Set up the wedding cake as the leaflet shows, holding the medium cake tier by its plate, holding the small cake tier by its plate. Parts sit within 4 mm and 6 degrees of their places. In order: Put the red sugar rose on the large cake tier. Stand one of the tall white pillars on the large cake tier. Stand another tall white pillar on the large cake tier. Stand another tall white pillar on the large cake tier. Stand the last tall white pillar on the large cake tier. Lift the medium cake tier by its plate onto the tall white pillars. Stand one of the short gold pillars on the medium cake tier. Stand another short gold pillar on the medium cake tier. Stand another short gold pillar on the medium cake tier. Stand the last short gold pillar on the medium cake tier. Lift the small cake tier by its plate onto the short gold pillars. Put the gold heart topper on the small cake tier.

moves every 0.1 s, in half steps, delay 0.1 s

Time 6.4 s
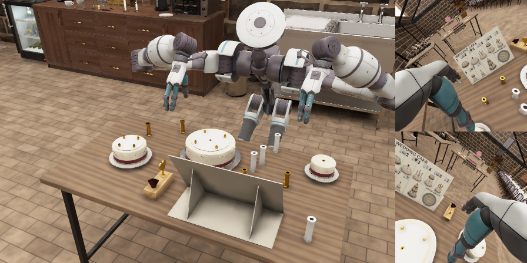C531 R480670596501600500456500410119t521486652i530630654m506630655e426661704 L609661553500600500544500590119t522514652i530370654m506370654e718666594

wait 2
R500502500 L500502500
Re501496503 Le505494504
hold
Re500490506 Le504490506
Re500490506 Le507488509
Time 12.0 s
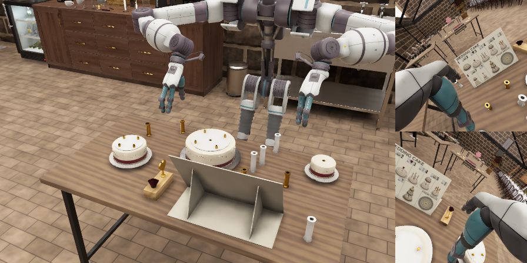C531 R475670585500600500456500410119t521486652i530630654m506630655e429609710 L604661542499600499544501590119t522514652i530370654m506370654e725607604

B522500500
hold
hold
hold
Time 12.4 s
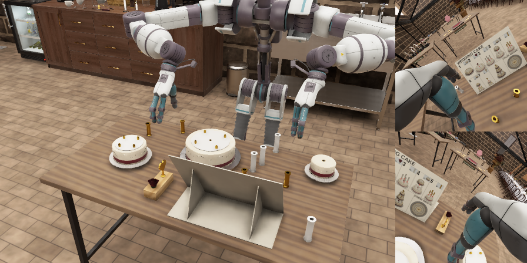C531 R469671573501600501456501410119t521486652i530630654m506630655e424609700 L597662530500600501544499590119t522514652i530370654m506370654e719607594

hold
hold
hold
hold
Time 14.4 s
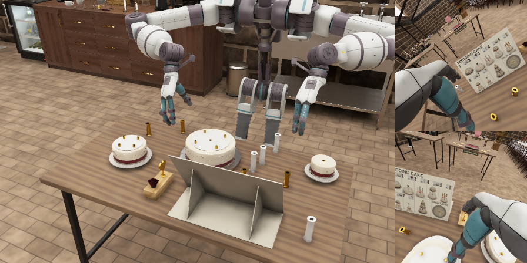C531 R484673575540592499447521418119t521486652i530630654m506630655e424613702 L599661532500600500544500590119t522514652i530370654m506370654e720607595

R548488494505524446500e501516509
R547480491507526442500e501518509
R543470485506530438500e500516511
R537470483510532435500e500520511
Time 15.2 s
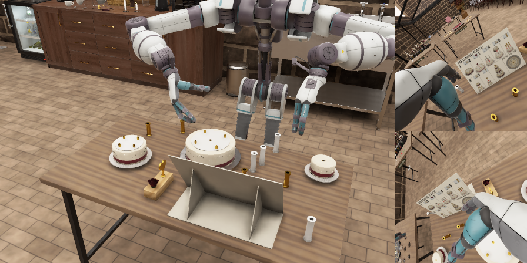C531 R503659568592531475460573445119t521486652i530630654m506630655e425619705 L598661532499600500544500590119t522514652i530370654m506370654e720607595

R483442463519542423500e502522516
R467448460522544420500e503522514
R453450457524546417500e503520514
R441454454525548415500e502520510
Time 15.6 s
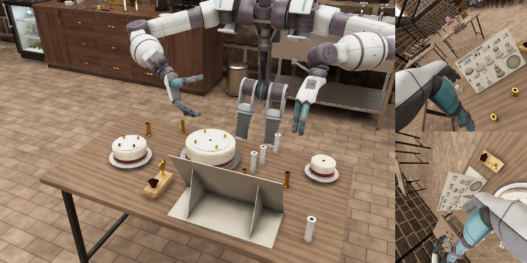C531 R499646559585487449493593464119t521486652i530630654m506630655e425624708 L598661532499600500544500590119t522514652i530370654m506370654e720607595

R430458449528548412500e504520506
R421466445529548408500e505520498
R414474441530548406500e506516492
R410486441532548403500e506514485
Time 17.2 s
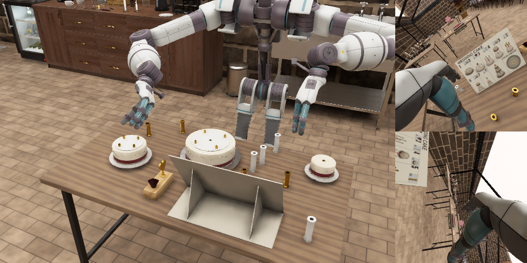C531 R439659523445563445542464417119t521486652i530630654m506630654e433631687 L598661532500600500544500590119t522514652i530370654m506370654e720607595

R513542505522540446500e515498463
R516538509521538450500e515496465
R522532509520534456500e514496467
R525532513521532461500e512496470
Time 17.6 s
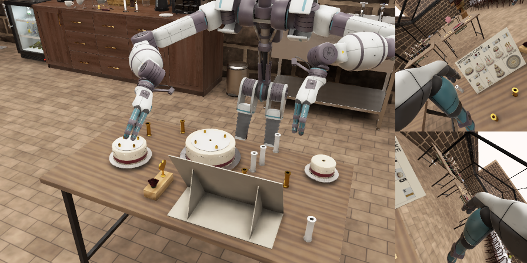C531 R442669525465589470501469405119t521486652i530630654m506630654e436631679 L598661532500600500544500590119t522514652i530370654m506370654e720607595

R525526513519528465500e512496472
R523518512517526470500e512494477
R523518512515522474500e511496479
R523514512513520479500
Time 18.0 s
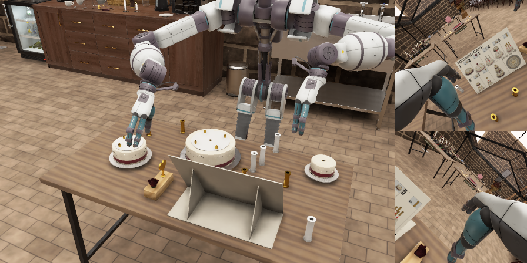C531 R448675529485598488474485405119t521486652i530630654m506630654e438630673 L598661532500600500544500590119t522514652i530370654m506370654e720607595

R519512512511516483500
R516508509510512487500
R511504505508508490500
R507502503505506493500
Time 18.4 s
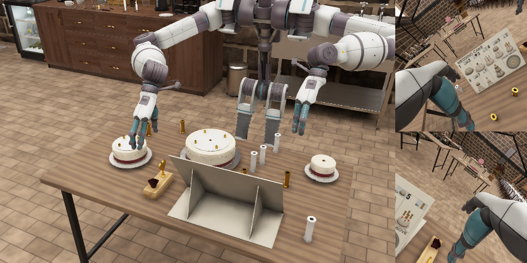C531 R453678532497600498462497408119t521486652i530630654m506630654e440630671 L598661532500600500544500590119t522514652i530370654m506370654e720607595

hold
hold
R500500500
hold
hold
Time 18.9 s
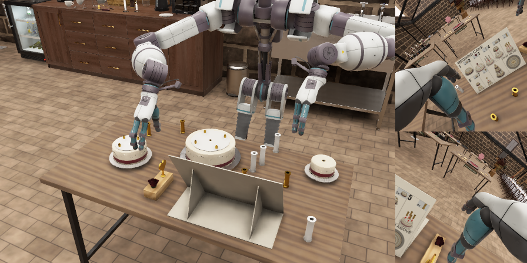C531 R454678532500600500459500409119t521486652i530630654m506630654e440630670 L598661532500600500544500590119t522514652i530370654m506370654e720607595

R500488500499496502500t500503501i500497501m500496500 L500508489t500497501i500503501m500504500
R500468500500488504500t500507501i500493501m500493500e493478501 L501518477500496500500t500493501i500507501m500507500
R500438500500480506500t500510501i500490501m500490500e488464502 L501534457500494500500t500490501i500510501m500510500
R500414500499472508500t500511501i500489500m500489500e488456504 L502548438500492500500t500489500i500511500m500511500
R504418502501466509500t500510500i500490500m500489500e488460504 L503560425500490500500t500490500i500510500m500511500
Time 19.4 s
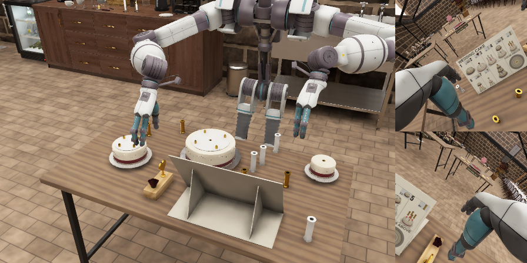C531 R454672532497600499466499406110t522493653i530622655m506624654e439626670 L598664527499600500542500591109t522507653i530378655m506376654e718608593

R504438500501462509500t500511500i500490500m500489500 L501564418500488500500t500489500i500510500m500511500
R504496502501462509500t500510500i500490500m500489500 L500568416498488499500t500489500i500510500m500511500
R502556501498462510500t500511500i500489500m500489500 L501566414498490499500t500488500i500511500m500511500
R504600502500462511500t500504500i500499500m500499500 L501566414498490499500t500489500i500511500m500512500
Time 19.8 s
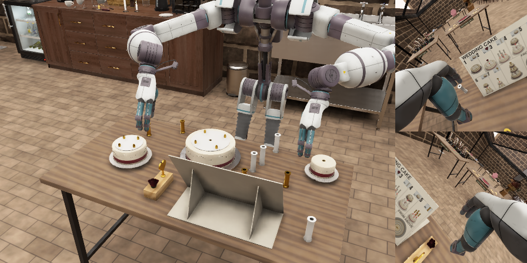C531 R454660532491600498492497400084t522506653i530609655m506610654e437621671 L599677511500600501535499594083t522494653i530391655m506390654e711613588

R504614502500462511500t500514500i500493500m500496500 L500566416498488499500t500489500i500511500m500512500e456524471
R504610502499462508500t500499500i500499500 L500564416497488501500t500490500i500510500m500506500e451522471
R503612503499462508500t500501500i500496500m500495500 L503562415497488501500i500504500
R503610503498462510500t500506499i500495499e512538503 L503564415496488498500t500502500m500501500
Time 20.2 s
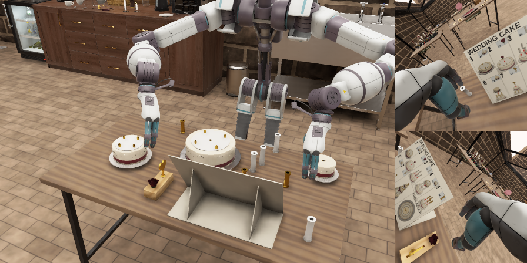C531 R455679532485599495516497401069t522515654i530603655m506605654e438630673 L599689496500600501529499596059t522482653i530402655m506403655e702619582

R504614502498462510500t501518498i500489499m500494499e514540497 L502568416496488498500t500501500i500501500m500503500
R502610501498464510500t500501500i500499500m500499500 L501566420498490499500m500501500
R500602500498466510500t500493500i500504500m500501500 L500562426498490499500t500487498i500509498m500503499
R501584503499474508500t499489501 L501554446t500499500i500501500m500501500
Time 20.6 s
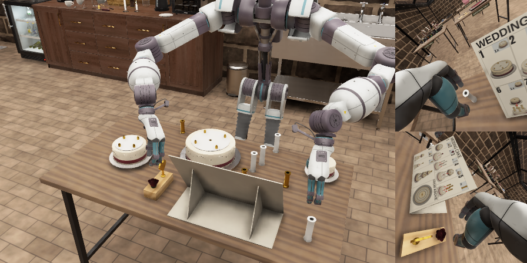C531 R455705533480597488545498411051t522525653i530595654m506599654e441638673 L599705477500600501520499598054t522480653i530406655m506405654e690625576

R499564502 L501546466t500497500i500502500m500502500
R502536501500496500500 L502528484497498501500t500504501i500496501
R502514501
hold
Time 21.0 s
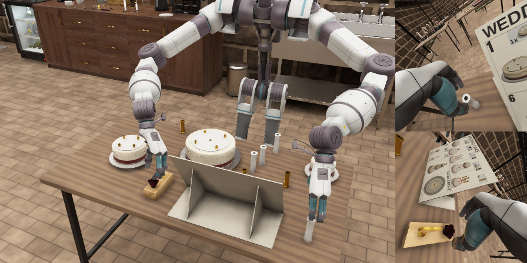C531 R455719532479597485556500417066t521515653i530601654m506602654e445645671 L599714468500600501517499599047t522476653i530409655m506407654e682630574

hold
L500502500
hold
hold
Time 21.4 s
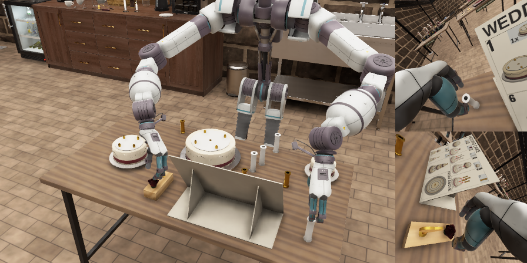C531 R455719533479597485556500417067t521514653i530601654m506602654e445645671 L599714468500600500517500599049t522477653i530407655m506407654e682630574

L501500498
hold
hold
R499502502t500502500
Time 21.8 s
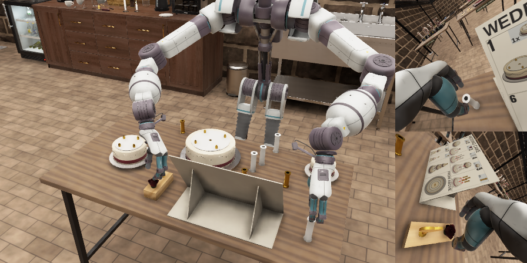C531 R455719533479597485556500417067t521514653i530601654m506602654e445645671 L599714468500600500517500599049t522477653i530407655m506407654e682630574

R500516506t500506500i500496500m500496500
R500532511t500509500i500492500m500493500
R501550509t500511500i500489500m500490500
R500554504t500511500i500489500m500489500e512518496 L498500499
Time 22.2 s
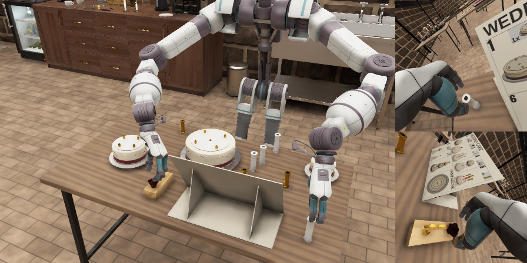C531 R455723534479597485556500417055t521521654i530596654m506597654e445646672 L599714468500600500517500599049t522477653i530407655m506407654e682630574

R500550500t500510499i500489500m500489500e511514494
R501534498t500500499i500499500m500499500
R502522501t500504499i500497500m500499500
Rt500497500i500501500
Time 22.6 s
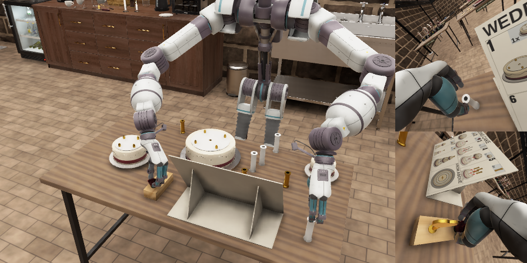C531 R455732534479597485556500417039t521528653i530587654m506588654e447650671 L599715468500600500517500599049t522477653i530407655m506407654e682631574

Rt500502500i500497500m500497500
Rt500505499i500496499m500496499
Rt500504500i500497500
R500502500t500503500
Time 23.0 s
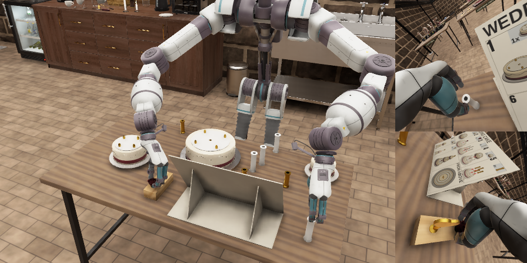C531 R455733534479597485556500417037t521529653i530585654m506587654e448650671 L599714468500600500517500599049t522477653i530407655m506407654e682630574

Rt500503500m500498500
R500498500
R500480500t500505499i500497499m500497500
R500458500
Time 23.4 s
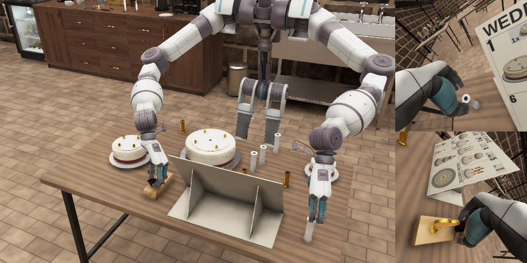C531 R455732534479597485556500417037t521529653i530585655m506587655e448650671 L599714468500600500517500599049t522477653i530407655m506407654e682631574

R498428499
R500408500
R501394503m500497499e473450508
R508394508i500498500
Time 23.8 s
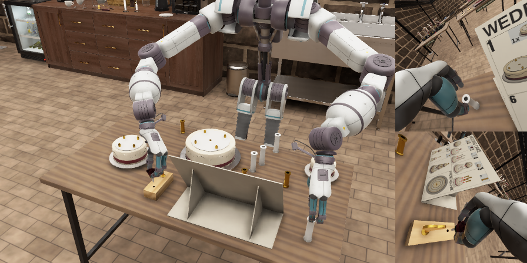C531 R455720534478596485556500417036t521529653i530585654m506586655e444645673 L599714468500600500517500599049t522477653i530407655m506407654e682630574

R525412528t500506499i500497500
R549442553t500507499
R566474571i500496499
R574488578m500496499e472494556
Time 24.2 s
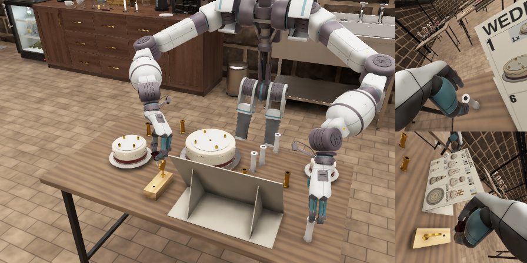C531 R462701542478596485556500417036t521529653i530584655m506586655e438637679 L599715468500600501517499599049t522477653i530407655m506407654e682631574

R578500582e477498555
R578502582e483502551
R579504581e486506548
R577502580
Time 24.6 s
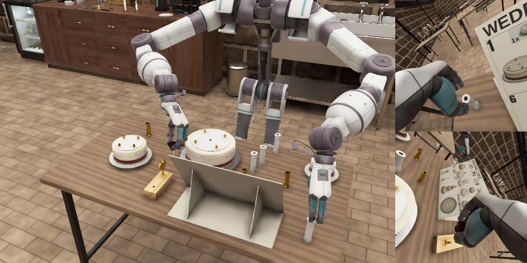C531 R478700558478596485556500417036t521529653i530584654m505586655e433637691 L599714468500600500517500599049t522477653i530407655m506407654e682630574

R577504582
R577500580
R577502582
R577502582e496510531
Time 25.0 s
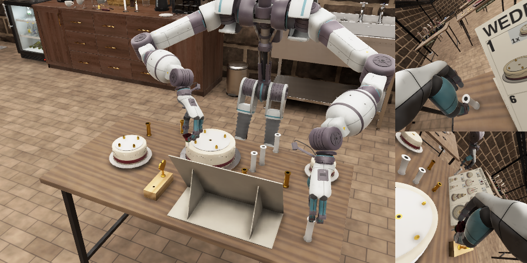C531 R494701575478596485556500417036t521529653i530584654m505586655e431639700 L599714468500600500517500599049t522477653i530407655m506407654e682630574

R577502582e497510527
R575502579e502514522
R573508576e505520519
R564514566e506522516
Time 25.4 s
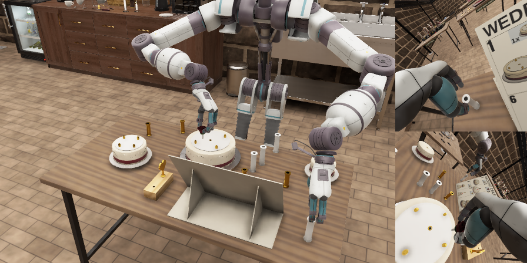C531 R510701592478596485556500417036t521529653i530584654m505586655e431642706 L599714468500600500517500599049t522477653i530407655m506407654e682630574

R544526546
R524532525
R508524508
Rt500505499i500499500m501498499
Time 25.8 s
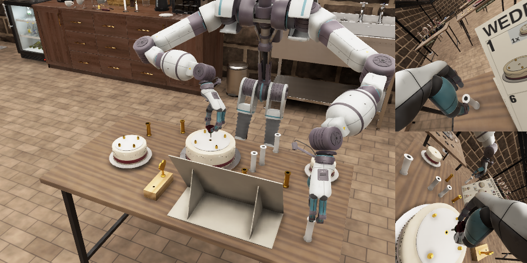C531 R518706600478596485556500417036t521529653i530584654m505586655e432647709 L599714468500600500517500599049t522477653i530407655m506407654e682630574

hold
hold
hold
R500502504
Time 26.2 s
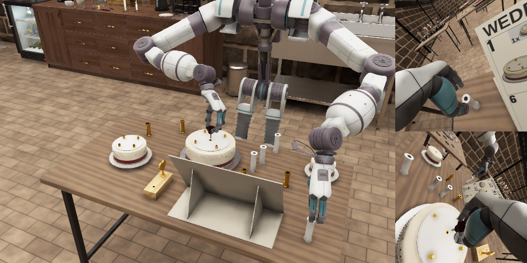C531 R518707600478597485556500417036t521529653i530585655m506587655e433647709 L599714468500600500517500599049t522477653i530407655m506407654e682630574

R500504506
R499506508
R499506508
R499506508
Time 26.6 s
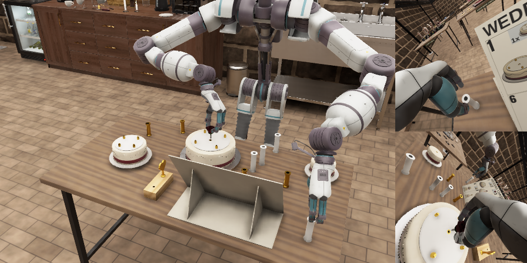C531 R518707601478597485556500417036t521529653i530585655m506587655e433648710 L599714468500600500517500599049t522477653i530407655m506407654e682630574

R499506508
R498506506
hold
R498504499
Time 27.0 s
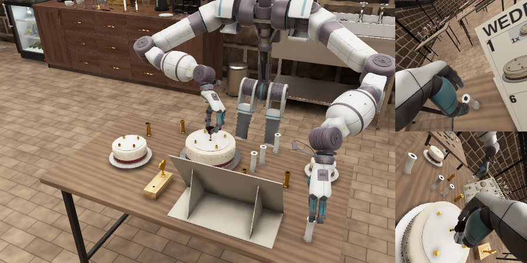C531 R518709603478597485556500417036t521529653i530585655m506587655e432648712 L599714468500600500517500599049t522477653i530407655m506407654e682630574

R501504498
R501504498
R499504497
R499504497
